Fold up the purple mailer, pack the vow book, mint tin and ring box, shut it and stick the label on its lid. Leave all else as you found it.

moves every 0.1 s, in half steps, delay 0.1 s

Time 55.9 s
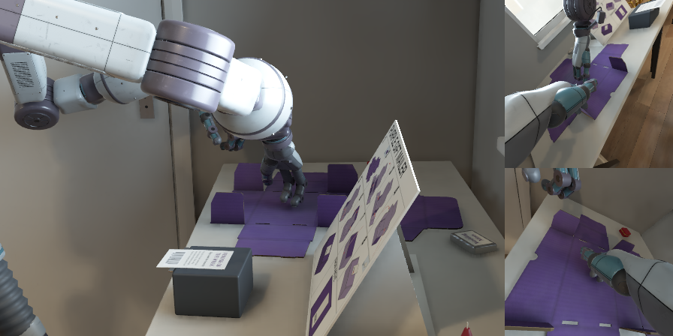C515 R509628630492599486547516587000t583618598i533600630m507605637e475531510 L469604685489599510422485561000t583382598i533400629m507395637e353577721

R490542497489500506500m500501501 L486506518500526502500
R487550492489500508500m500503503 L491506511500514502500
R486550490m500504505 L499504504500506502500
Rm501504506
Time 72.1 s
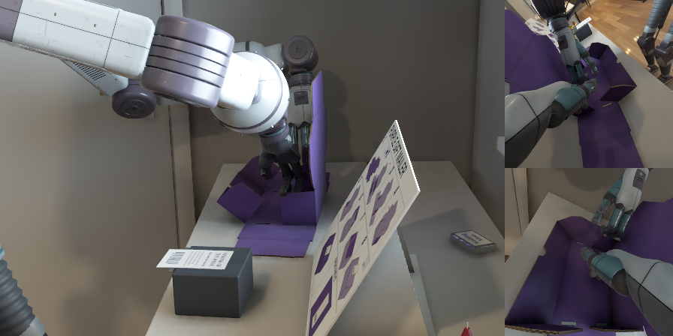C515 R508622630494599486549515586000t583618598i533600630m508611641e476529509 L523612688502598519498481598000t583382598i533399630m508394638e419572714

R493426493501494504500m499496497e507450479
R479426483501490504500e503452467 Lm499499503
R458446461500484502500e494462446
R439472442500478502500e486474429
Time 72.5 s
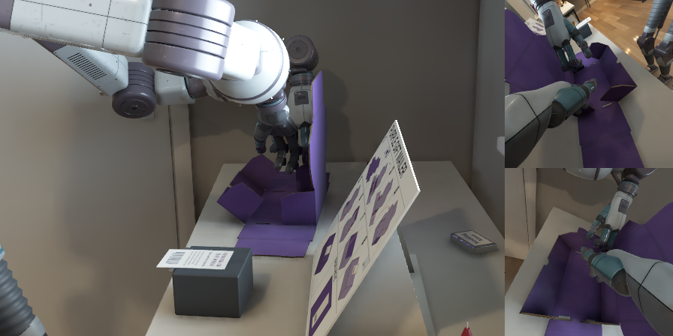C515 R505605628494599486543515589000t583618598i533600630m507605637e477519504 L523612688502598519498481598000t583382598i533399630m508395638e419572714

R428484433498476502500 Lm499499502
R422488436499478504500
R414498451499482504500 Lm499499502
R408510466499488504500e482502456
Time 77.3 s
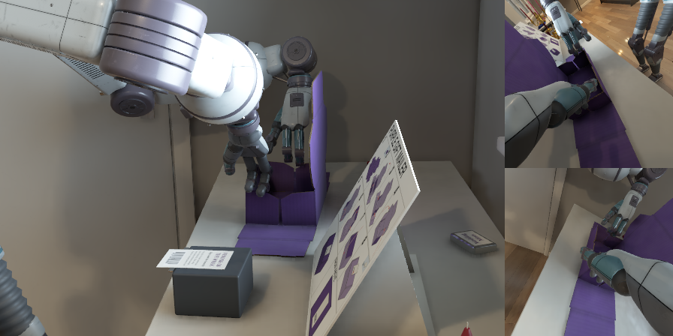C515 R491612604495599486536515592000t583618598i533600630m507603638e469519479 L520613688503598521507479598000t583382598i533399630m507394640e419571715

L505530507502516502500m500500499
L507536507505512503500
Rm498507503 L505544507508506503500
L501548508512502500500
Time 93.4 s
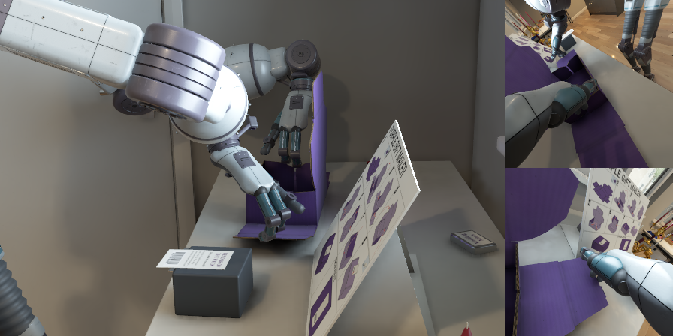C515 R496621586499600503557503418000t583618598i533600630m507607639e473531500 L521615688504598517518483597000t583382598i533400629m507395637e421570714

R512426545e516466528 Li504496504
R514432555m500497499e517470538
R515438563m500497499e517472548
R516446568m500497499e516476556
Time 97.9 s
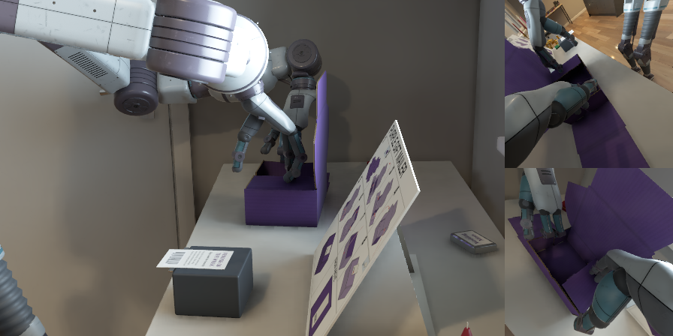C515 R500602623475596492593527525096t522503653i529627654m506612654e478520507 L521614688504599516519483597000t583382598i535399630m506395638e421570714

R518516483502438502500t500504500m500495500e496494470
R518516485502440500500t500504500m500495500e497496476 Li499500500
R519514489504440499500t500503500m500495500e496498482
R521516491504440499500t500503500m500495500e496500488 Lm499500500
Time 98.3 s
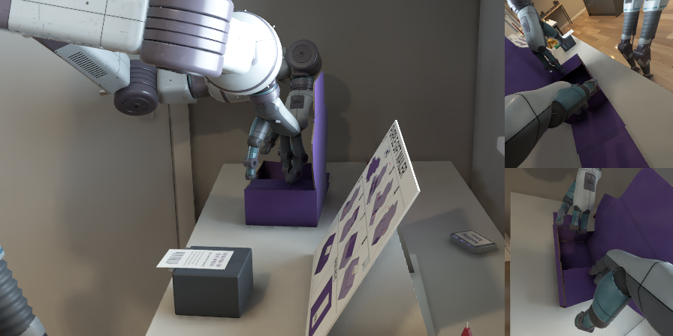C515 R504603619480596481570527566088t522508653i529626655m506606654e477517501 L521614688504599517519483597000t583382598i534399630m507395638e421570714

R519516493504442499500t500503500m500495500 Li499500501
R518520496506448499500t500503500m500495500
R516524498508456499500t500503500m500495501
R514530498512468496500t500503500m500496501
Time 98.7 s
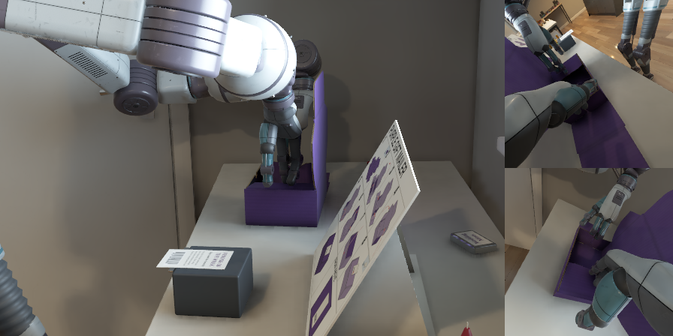C515 R508606618491597479537523590080t522511653i529626655m506598654e476518499 L521614688504598517519483597000t583382598i532399630m507395637e421570714

R510536499516478496500t500503500m500496501
R506540499516484498500t500503500m500496501
R506538499514490498500t500503500m500496501e486534484 Li501500500
R504536499512494500500m500496501e488530486
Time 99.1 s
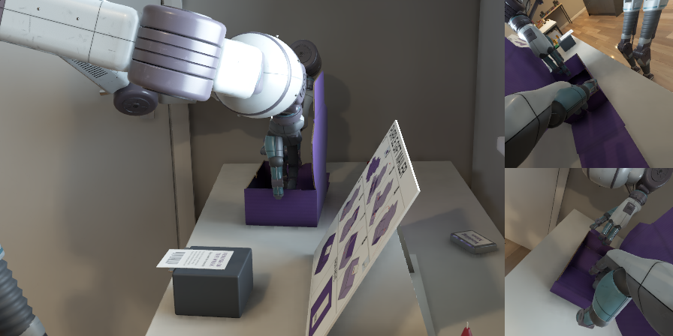C515 R510611618498599488519512597073t522515653i529626655m506590654e473525495 L521614688504599517519483597000t583382598i532400630m507395637e421570714

R502536498510498501500t500503500m500501500e486530486 Lm499500502
R500536498510500499500e486532486
R502532498510502499500t500503500e486528486
R500528498 Li501499501
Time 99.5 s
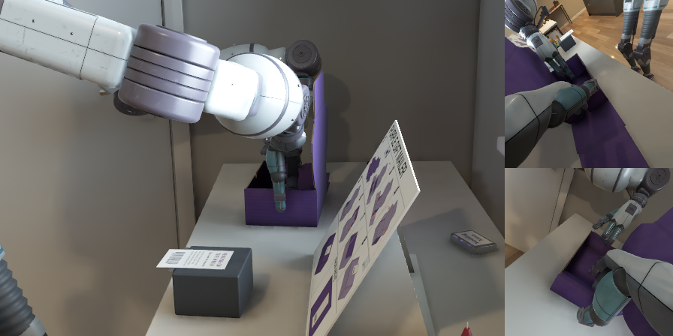C515 R511617618500600497516503599070t522518653i529626655m506590655e471531492 L521614688504599517519483597000t583382598i533400630m507395637e421570714

R502520498502500500500t500503500 Lm499499501
R502516498
R499516496
R501514496t499502500
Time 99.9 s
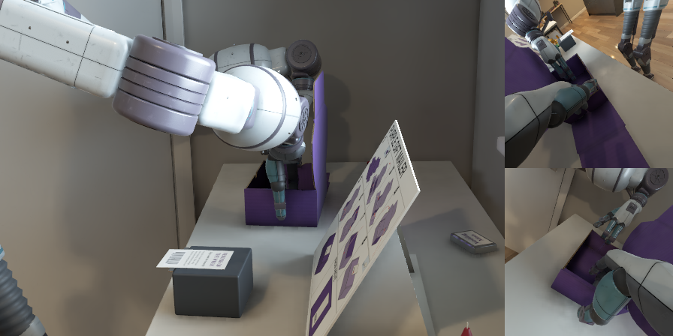C515 R511621618500600500517500599067t522521653i529626655m506591654e469534491 L521614688504599517519483597000t583382598i533400630m507395637e421570714

R501512496 L502520502
R501510496t500502500
R501508496t500502500
R501508494
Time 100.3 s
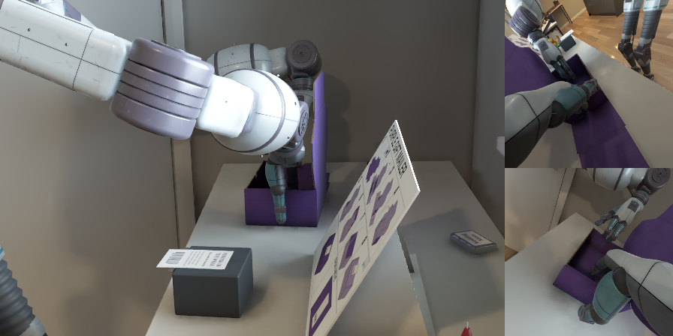C515 R510622617500600500517500599066t521522653i529626655m506591654e469535490 L521614688504599516519483597000t583382598i533400630m507395637e421570714

R501508494t500502500
R501508496
R502506498t500502500 Lm498500501
Li501499500
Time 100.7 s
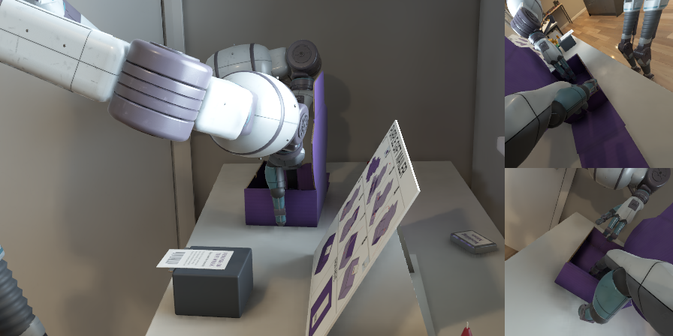C515 R510623616500600500517500599064t521524653i529626655m506591654e468535489 L521614688504599516519483597000t583382598i533400630m507395637e421570714

Lm498501502
Rt500502500m499500500
hold
Lm499500501
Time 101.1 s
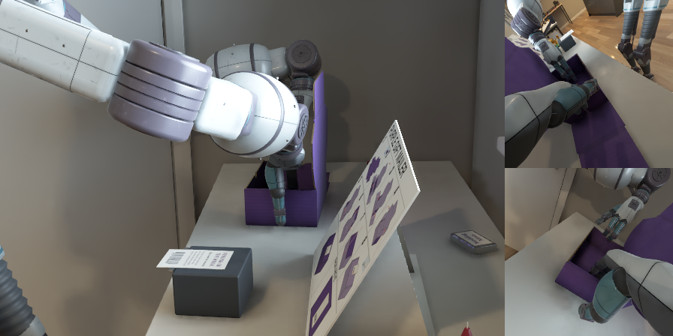C515 R510623615500600500517500599063t522526653i529626655m506591654e468535489 L521614688504599516519483597000t583382598i533399629m507395638e421570714

Rt500502500 Li501500501
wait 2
R502508500t500502500
R502512498
Li500500501
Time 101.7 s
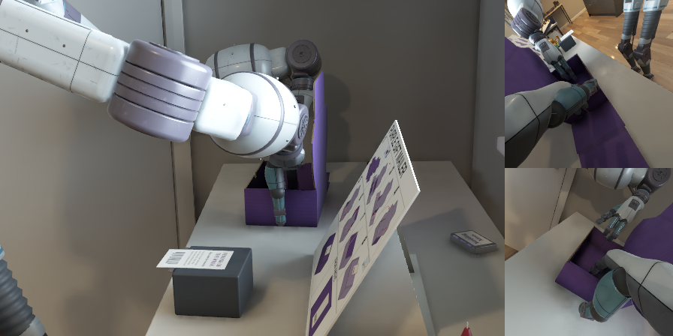C515 R510624615500600500517500599060t522528654i529626655m505592654e468536489 L521614688504599516519483597000t583382598i533400629m507395638e421570714

Rt499502500m501499500 Lm499499500
Rm501500500
Li500499502
Rt500502500
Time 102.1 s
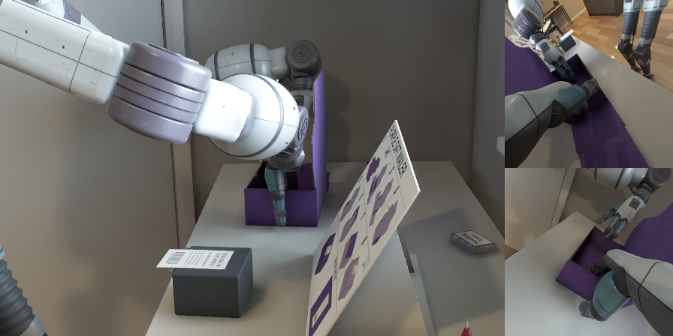C515 R510624615500600500517500599059t521531653i529626655m506593654e468536489 L521614688504599516519483597000t583382598i533400629m507395637e421570714

Lm499500501
R502504500t500502500 Li501499501
Rt500502500m500499500
hold
Rt500502500m500499500
Lm499501501
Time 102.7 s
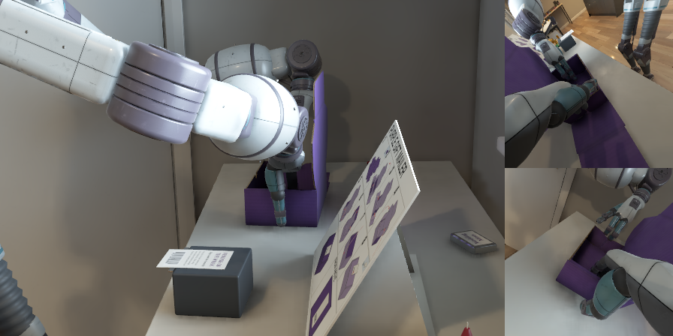C515 R510624615500600500517500599055t522534653i529626655m506594655e468536489 L521614688504599517519483597000t583382598i533400630m507395637e421570714

Rt500502500
Li501499500
Rt500502500
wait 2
Li501500501
Lm499500502
hold
Rt500501500
hold
Li501500500
hold
Rt499501500
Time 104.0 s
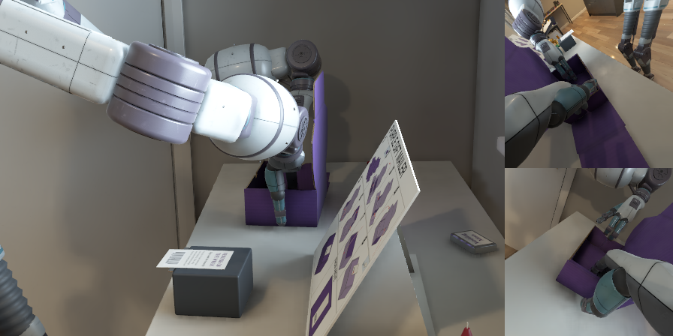C515 R510624615500600500517500599052t522538653i529626655m506594655e468536489 L521614688504599516519483597000t583382598i533400630m507395638e421570714

Lm498499501
Rt500502500
hold
Li501499501
Rt500502500
R501504496
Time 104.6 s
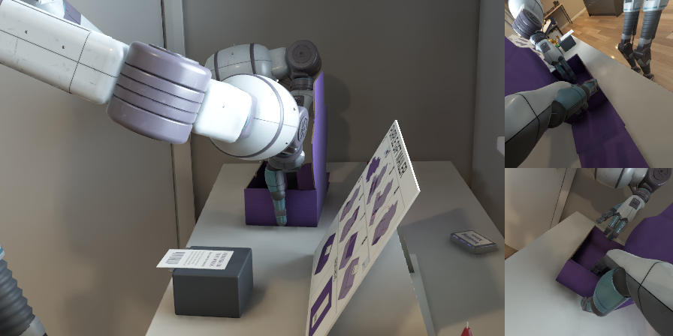C515 R510624615500600500517500599050t522540653i529626655m506594655e468536489 L521614688504599516519483597000t583382598i533400629m507395638e421570714

R501504490 Lm499500501
Rt500502500m500499500
Rm500499500
hold
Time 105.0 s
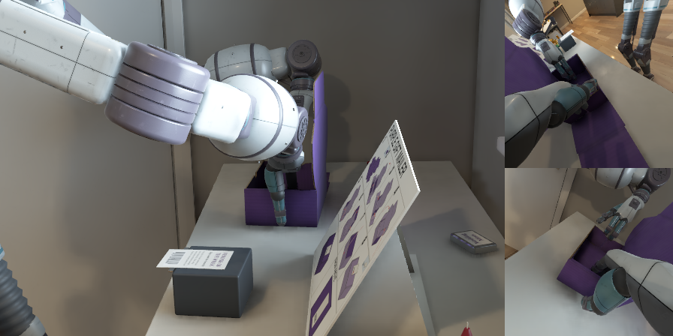C515 R510624614500600501517499599049t522542653i529626655m506598655e467536488 L521614688504599516519483597000t583382598i533400629m507395638e421570714

Rt499502500m500499500 Lm499501501
R502504498
Rt500502500
Rt500502500
Rt500502500m500499500
Rt500502500 Li500499502
Rt500502500
Rt500502500 Lm499500500
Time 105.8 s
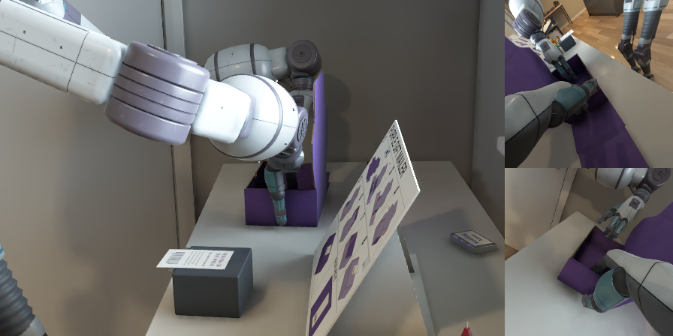C515 R510624614500600500517500599046t521546653i529626655m506599655e467536488 L521614688504599516519483597000t583382598i533400630m507395638e421570714

Rt500502500 Li501499501
Rt500502500
Rt500502500
Rt500503500 Li501499500
hold
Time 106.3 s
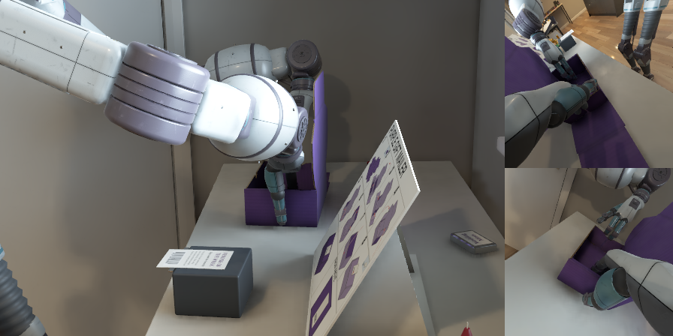C515 R510624614500600500517500599043t522549653i529626655m506599655e467536487 L521614688504599516519483597000t583382598i533399630m507395637e421570714

Rt500506497i500496501m500496499
Rt502517492i500487503m500491498 Lm498499501
Rt504528486i500479504m500487497 Lm498499502
Rt504529485i500482502m500486496
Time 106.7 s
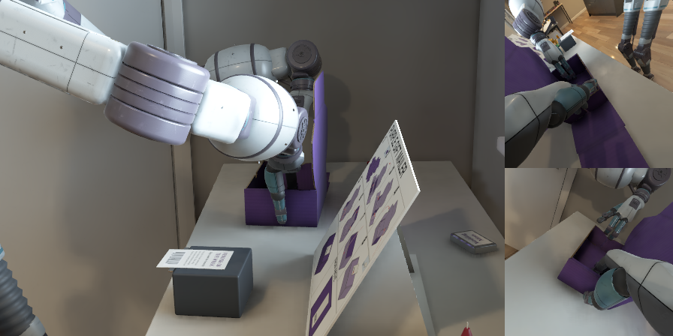C515 R510625613500600500517500599032t522554651i529614658m506599654e467536487 L521614688504599516519483597000t583382598i533399630m507395637e421570714

Rt503526487 Li501500501
R503502504m500485497
hold
Lm499501501
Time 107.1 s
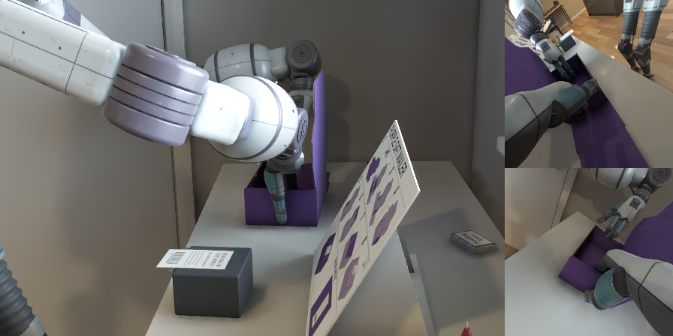C515 R510625613500600500516499599023t522557650i529602659m505599654e467536487 L521614688504599517519483597000t583382598i533399630m507394638e421570714

hold
hold
hold
hold
Rt503523488
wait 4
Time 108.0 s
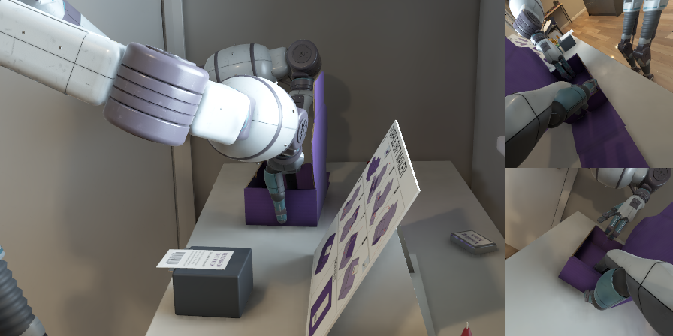C515 R510625613500600500516499599023t522557650i529602659m505599654e467536487 L521614688504599517519483597000t583382598i533400630m507395638e421570714

Rm501485497
hold
hold
Lm499501500
Rt503522489
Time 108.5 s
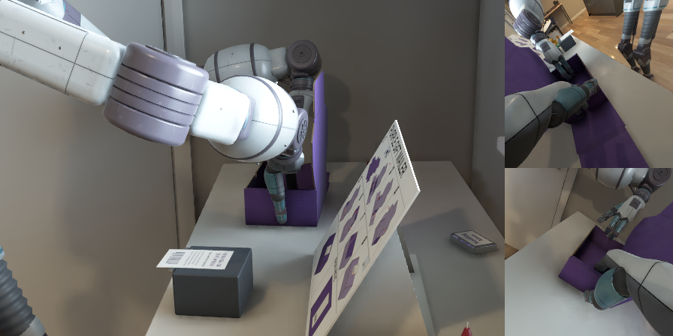C515 R510625613500600500516499599022t522557650i529602659m506598654e467536487 L521614688504599517519483597000t583382598i533400630m507395638e421570714

hold
hold
Lm499500501
hold
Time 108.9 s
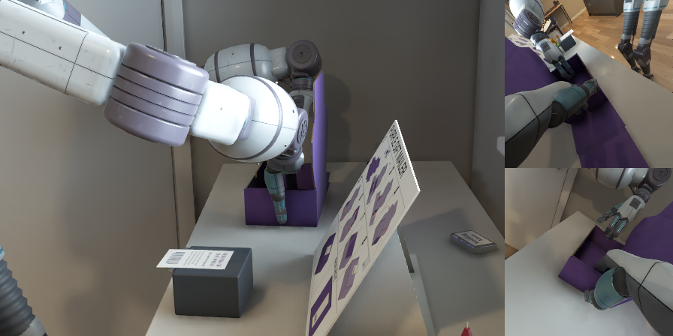C515 R510625613500600500516500599022t522557650i529602659m506598653e467536487 L521614688504599517519483597000t583382598i533400630m507396637e421570714

R503500506 L502518502506498499500
R503500504 L504516501
L504514501
R502498502 L504510501504498501500
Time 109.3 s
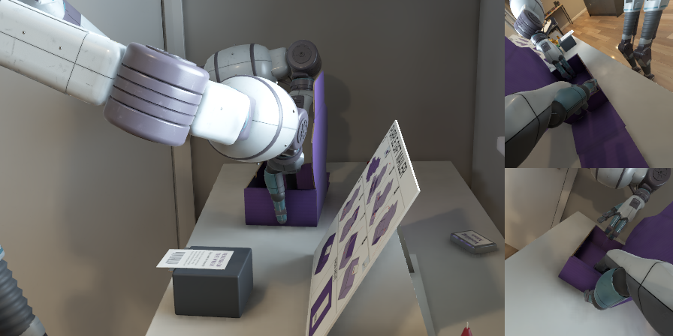C515 R510625613500600500516500599022t522558650i529601659m506598653e467536487 L521614688504599516518483597000t583382598i533400630m507395637e421570714

R502498500 Lm499500501
Rt502520490
Ri500498500 L502510500m499499501
hold
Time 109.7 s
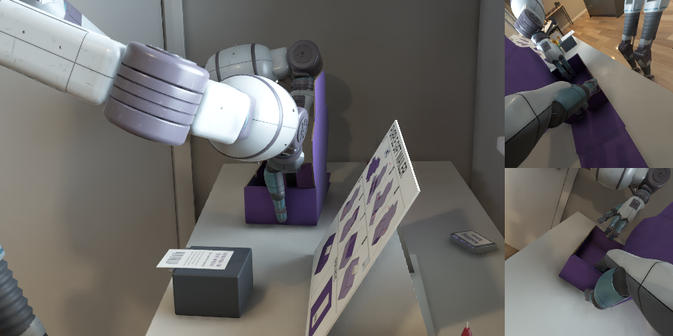C515 R510624613500600500516499599020t523559650i529601659m506598653e467536486 L521614688503599516519484597000t583382598i534399630m507395638e421570714

L502510502504498499500
Rt502518491
Li500501500
hold
